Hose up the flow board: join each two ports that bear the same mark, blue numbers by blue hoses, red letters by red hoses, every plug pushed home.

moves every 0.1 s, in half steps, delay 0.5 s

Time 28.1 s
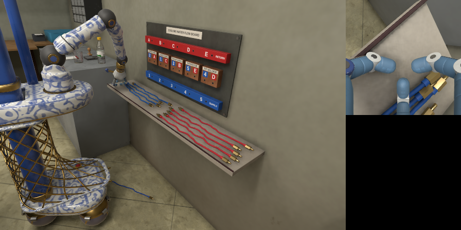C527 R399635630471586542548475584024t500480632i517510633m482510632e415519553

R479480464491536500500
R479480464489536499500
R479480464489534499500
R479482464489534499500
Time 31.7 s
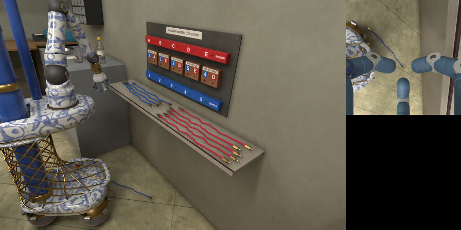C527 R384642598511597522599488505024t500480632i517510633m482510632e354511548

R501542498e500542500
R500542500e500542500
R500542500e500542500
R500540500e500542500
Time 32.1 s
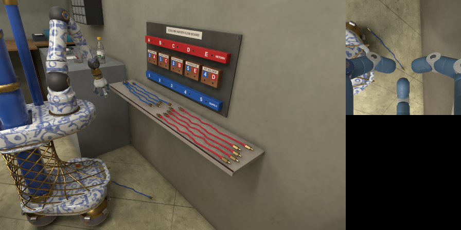C527 R384650598511597522599488505024t500480632i517510633m482510632e354518548

R500540500e500540500
R500542500e502540501
R500542500e500542500
R500542500e500542500
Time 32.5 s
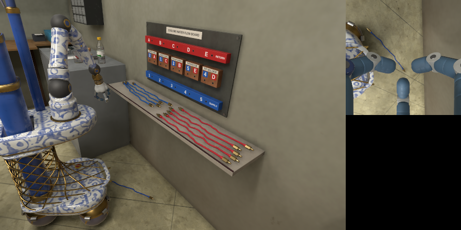C527 R384660598511597522599487505024t500480632i517510633m482510632e354530548

R500540500e500540500
R500538500e500540500
R500538500e498540499
R500540500e500540500
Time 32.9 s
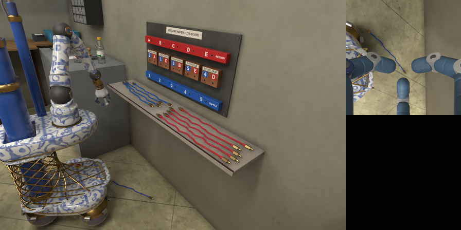C527 R384670598511597522599488505024t500480632i517510633m482510632e354539548

R500540500e500540500
R500540500e500540500
R500538500e499540497
R501538498e499540497
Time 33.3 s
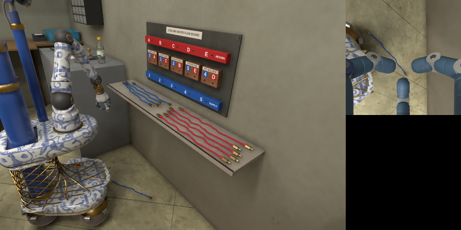C527 R384678598511597522599487505024t500480632i517510633m482510632e354548548

R500540500e500540500
R500542500e501542503
R500540500e500540500
R500540500e500540500
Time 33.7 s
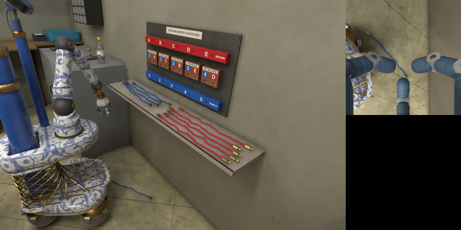C527 R384687598511597522599487505024t500480632i517510633m482510632e354557548

R500540500e500540500
R500540500e500540500
R500538500e499540497
R500540500e499540497
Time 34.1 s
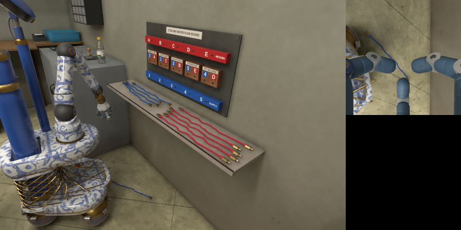C527 R384695598511597522599487505024t500480632i517510633m482510632e354563548

R500538500e499540497
R501534498e495538496
R500528500e493536490
R500522500e496528494
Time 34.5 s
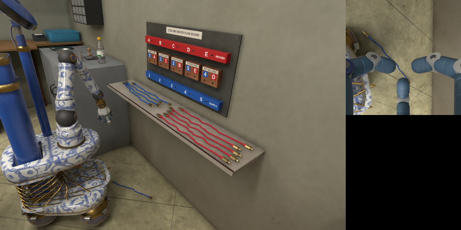C527 R384704598511597522599487505024t500480632i517510633m482510632e354572548

R500516500e498518499
R500510500e501508503
R500504500e501502503
hold
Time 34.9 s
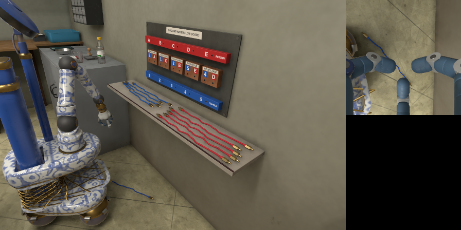C527 R384712598511597522599487505024t500480632i517510633m482510632e354581547

hold
hold
R510512492500506500500
R524524480500514500500
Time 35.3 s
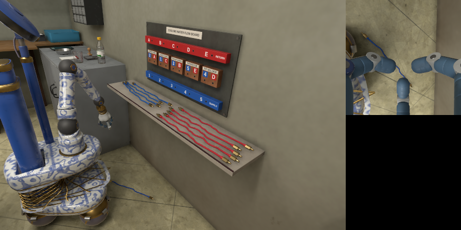C527 R384715598511597522599487505024t500480632i517510633m482510632e353585547

R541540468498522499500
R553552456496530498500
R561562449496536498500
R566564447496538498500
R566566447496538498500
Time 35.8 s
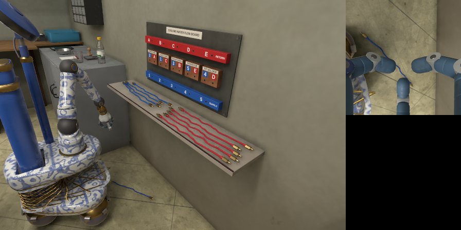C527 R385717597512597521599488501024t500480632i517510633m482510632e354586547

R566566447497538497500
R567564445497538497500
R567564445500536496500
R566566447501536494500
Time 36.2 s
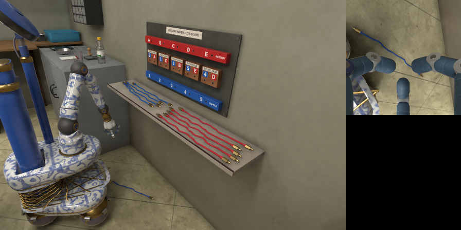C527 R399730585518597515596486475024t500480632i517510633m482510632e371592556

R566566447499538493500
R566564447499538493500
R567564445501536494500
R565564444502536492500
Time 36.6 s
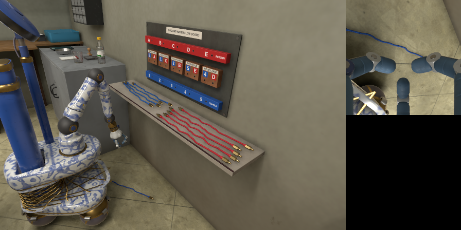C527 R414745573523597507584484449024t500480632i517510633m482510632e393603559

R564564446502538490500
R566564447502536490500
R566564447502536490500
R566564447503536488500
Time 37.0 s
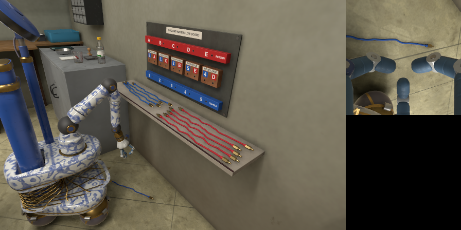C527 R429760562528596499566480427024t500480632i517510633m482510632e411618556

R566564447501534487500
R563566450503534488500
R558568454503532488500
R548572463502526490500
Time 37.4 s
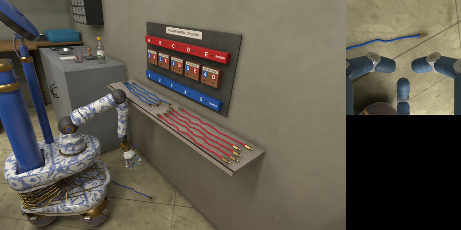C527 R442773551532594493545478413024t500480632i517510633m482510632e422629552

R537574473502518492500
R525574483503512495500
R516570490502506496500
R506556496501502498500
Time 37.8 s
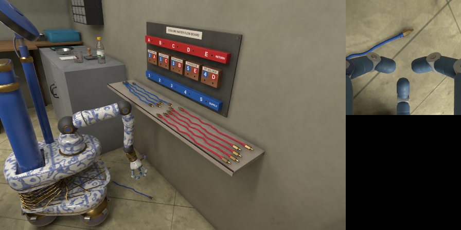C527 R456787540537592485518478404024t500480632i517510633m482510632e431646545

R502542501
R501522503
R499506502
hold
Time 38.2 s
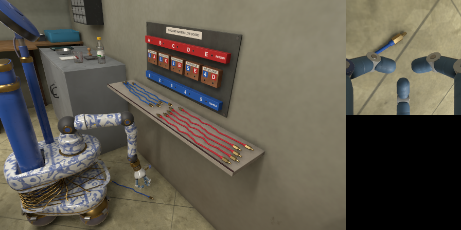C527 R463806534539590481503478402024t500480632i517510633m482510632e434667541

hold
R504510500499500497500
R511524501497502497500
R515536500496502494500
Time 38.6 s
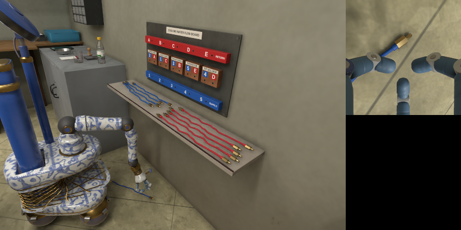C527 R464812534539590481503478402024t500480632i517510633m482510632e434673541

R520544500497502492500
R522548501497502492500
R519546502497502492500
R513538501
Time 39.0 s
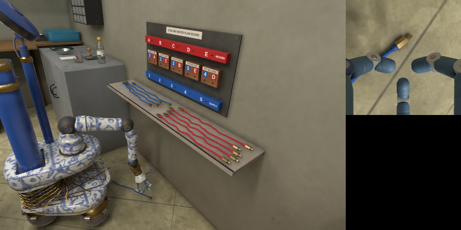C527 R464813533540590480502478403024t500480632i517510633m482510632e433675541

R507530499499500497500
R504524500
R504518500
R503510499
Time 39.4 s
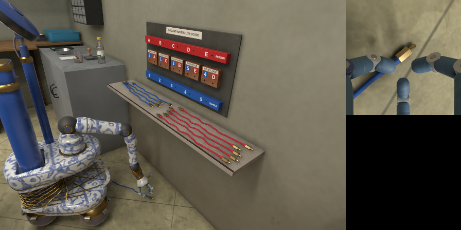C527 R469824533545586477499475403024t500480632i517510633m482510632e429689544

hold
hold
hold
R500504500t500504500i496497500m504498500
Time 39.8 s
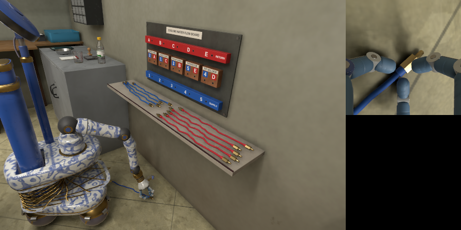C527 R470830533546586476498474403024t500480632i517510633m482510632e426696544

R501506498
R501508498t500504500i498499500m504498500
R500510500t500504500i501500500m499501500
Rt500504500i501501501
R498508499t500504500m498500500
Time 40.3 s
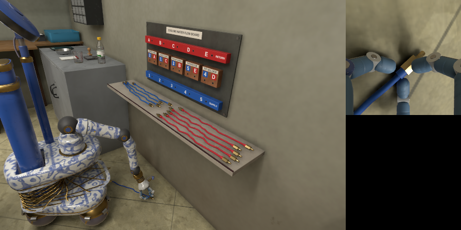C527 R470830533546586476498474403024t500480632i517510633m482510632e426696544

Rt500504500i501501501
Rt500504500
Rt500499500m499499500
Rt500501499i498498500m502497499
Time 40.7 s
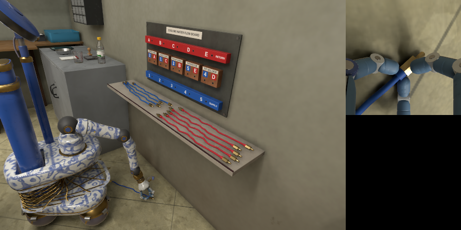C527 R471831533546585476498474403018t500486632i517510631m485510632e425697544

R498504499t500502498i496497499m503496498
R498494499500500500500t500502498i496498499
R498480499
R497458503499500497500t500503498i498499500m503497498e512458517
R491438505496500494500t500504498i498499500m504497498
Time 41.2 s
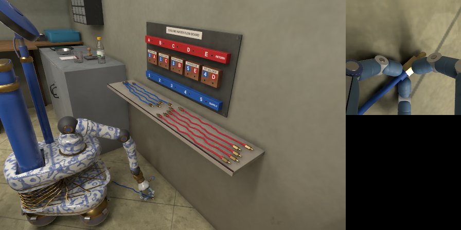C527 R471831533546586476498474403017t500489632i517510631m485510632e425698544

R486422507495500491500t500504497m505496497
R483412508494500489500t500505497i497498499m506496497
R483408508492500488500t500506496i497498499m507495496
R483410508492500488500i496498498m507494495
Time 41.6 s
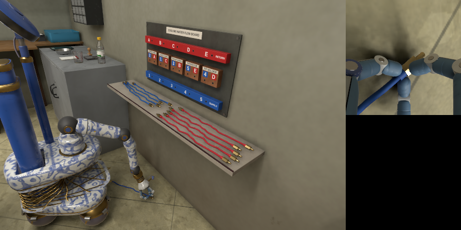C527 R470828533546585476498474403014t500489632i514509630m486509631e426695544

R485416509493500490500t500507495i496498498m508494494
R486424507493500490500t500508495m509493494
R489442504494500493500
R495464502497500497500
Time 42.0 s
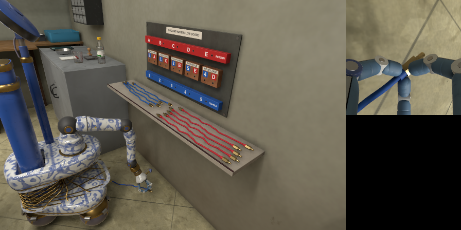C527 R467808535554580473496470405012t500489632i513508630m486509632e429676550

R497482501i495497498m510493493
R500494500498500499500
hold
hold
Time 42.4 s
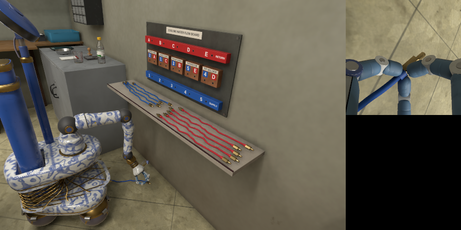C527 R464792536559575471495467406010t500490633i511507628m487509632e428663555

R502486492500498500500
R507470481500494500500t500509494i499499501m510492493
R513450466501488498500
R517432453499484497500
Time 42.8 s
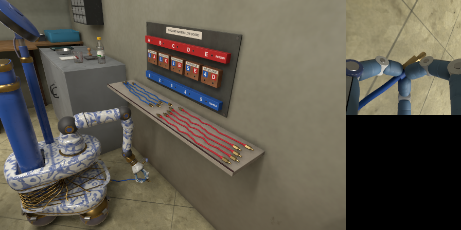C527 R464790536560574470495466406008t500490633i509506627m487509632e428661556

R518420447499482497500
R519416445501482498500
R520416441501482498500
R520416441498482499500
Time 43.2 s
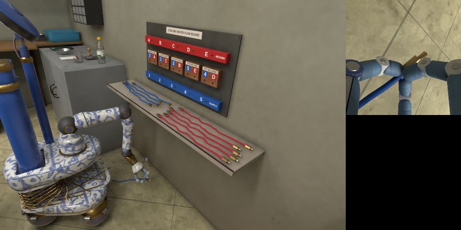C527 R465785533561574472498466406006t500491633i507504626m488510632e428658554

R520414443498482499500
R520414443499480497500
R521416444499480497500
R522416442501480498500
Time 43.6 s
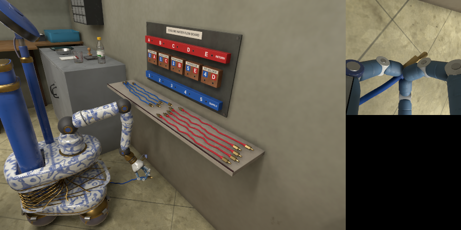C527 R470765521566573483512467406006t500491633i507504626m488510633e431638540

R520414441501480498500
R521414444499482497500
R521416444501482498500e446438436
R521416444501480498500
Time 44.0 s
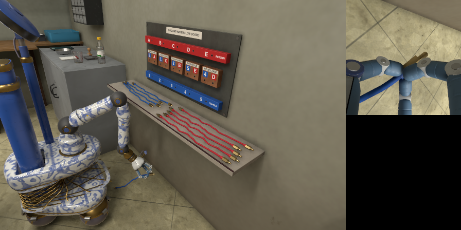C527 R475746509569572492525466410006t500491633i507504626m488510633e426620525

R521414444501480498500
R521414444501480498500
R521414444499480497500
R521414444498480499500
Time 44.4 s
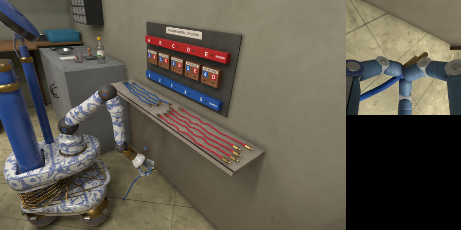C527 R479730498571571501536465413006t500491633i507504626m488510633e419608512

R520418447498480499500e462482473
R516428450501482498500e477488487
R511448466500486500500e488496492
R506466477500492500500
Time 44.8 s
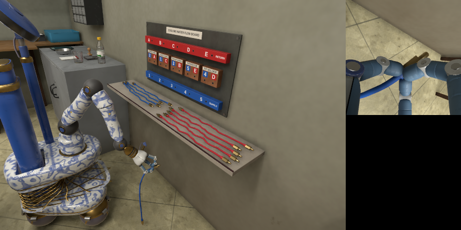C527 R485708484571569513549464420006t500491633i506504626m488510633e402595496

R505482489500496500500
R501494498
hold
hold
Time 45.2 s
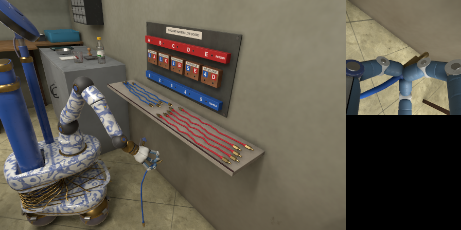C527 R489693474570569521558464427006t500491633i506504626m488510633e396592492

hold
hold
R500498500
R500496500
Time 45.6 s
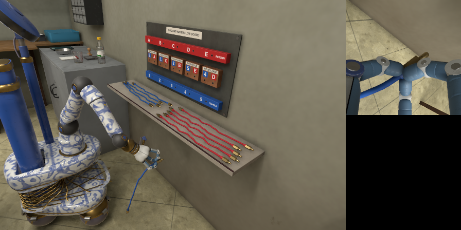C527 R489691473569569523559464428006t500491633i506504626m488510633e395592491

R500490500e502490501
R500482500e503482499
R500476500e501476498
R500472500e500472500
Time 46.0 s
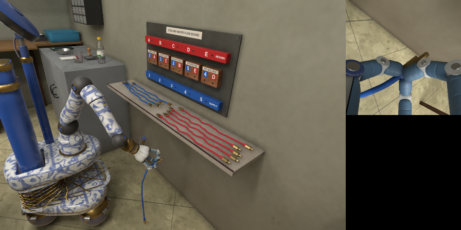C527 R489691473569568523559464428006t500491633i506504626m488510633e395592491

R500464500e502466501
R500458500e500460500
R500454500e497456501
R500448500e497456503
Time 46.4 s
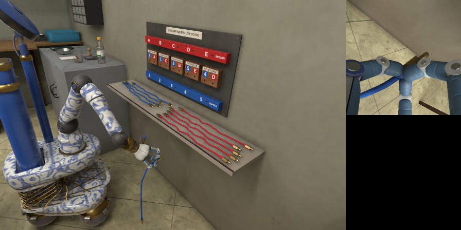C527 R489687473569568523559464428006t500491633i506504626m488510633e395589491

R500452500e498456504
R498456499e499458502
R500460500e500460500
R500460500e500460500
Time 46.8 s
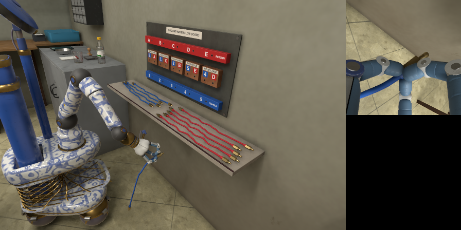C527 R489678473569568523559464428006t500491633i506504626m488510633e395580492

R500460500e500460500
R498462499e501460498
R500460500e500460500
R500462500e502460501
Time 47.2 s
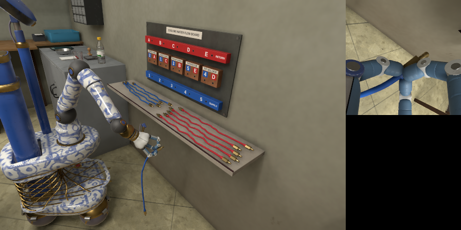C527 R489669473569568523559464428006t500491633i506504626m488510633e395573492

R499458502e500460500
R500458500e500460500
R500456500e499460502
R500460500e500460500
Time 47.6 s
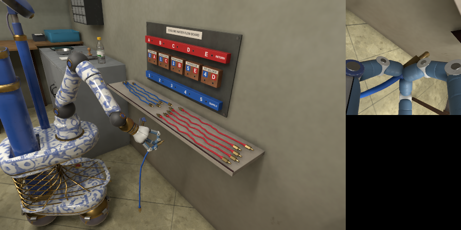C527 R489659473569568523559464428006t500491633i506504626m488511633e395562492

R498460499e500460500
R500462500e500460500
R500460500e500460500
R500460500e500460500
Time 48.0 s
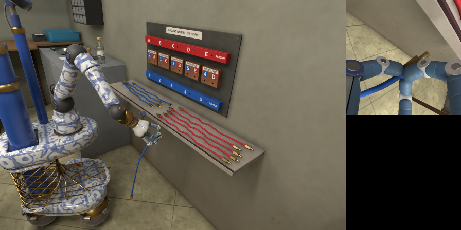C527 R489651473569568523559464428006t500491633i506504626m488511633e395555492

R500460500e502460501
R500458500e500458500
R500458500e500458500
R500460500e500460500
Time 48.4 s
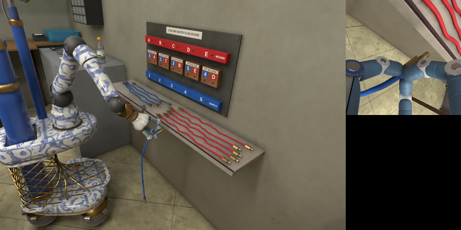C527 R489643473569568523559464428006t500491633i506504626m488511633e395546492

R499458502e499460502
R498458499e499460502
R498460499e500460500
R500460500e500460500
